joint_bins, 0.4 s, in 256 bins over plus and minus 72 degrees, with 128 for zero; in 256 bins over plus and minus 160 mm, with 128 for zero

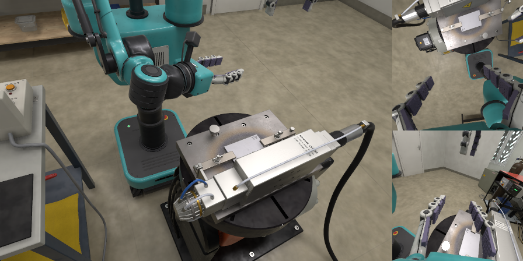R joints -8 48 141 75 104 86, 501 126 293, -36 89 -26, 93 38 0, 62. L joints 21 2 106 0 90 -21, 431 335 386, 0 0 -100, 0 -100 0, 116. Torso joints 282. Camera 928 -163 642, -56 29 -77, 38 92 7

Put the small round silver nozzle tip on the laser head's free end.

128 129 129 128 128 128 135 128 129 130 128 128 128 255 116
